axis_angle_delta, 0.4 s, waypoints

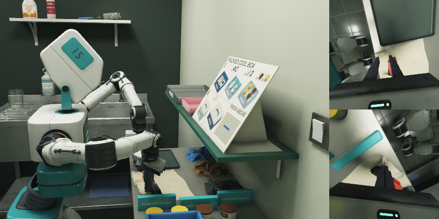R 405 -158 42, 0 31 -95, -74 64 21, 2. L 384 49 60, 0 0 -100, 100 -3 0, 36. Base. Camera 280 -1344 673, 15 96 -24, 99 -15 1

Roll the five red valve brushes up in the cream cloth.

right position: 0.0 0.0 0.0; gripper: 0.0
left position: 0.3 0.0 -1.7; rotation: 0.01 -0.01 -1.00 3.2
